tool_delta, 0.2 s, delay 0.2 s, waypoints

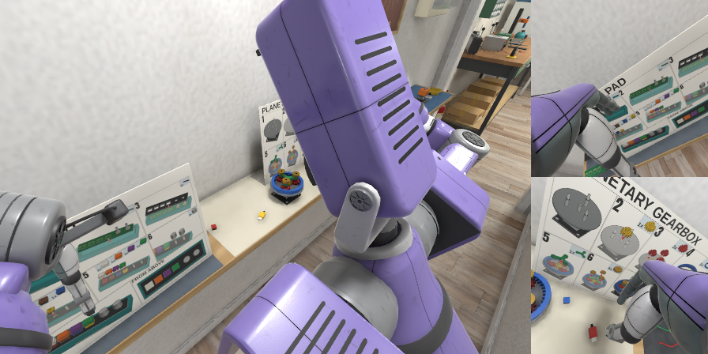R 226 488 854, 0 100 0, -49 0 87, 20, tips 15 22 125, 15 72 125, 6 43 74, -10 40 66. L -276 370 227, 0 100 0, 76 0 -65, 96, tips 15 12 123, 21 -106 124, 4 -106 125, -13 -107 122. Base. Camera 1544, 2 61 80, 100 -3 0

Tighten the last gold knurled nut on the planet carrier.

R498500504500500500499t500500500i500500500m500500500r500500499 L500500500500500500500 B500500500
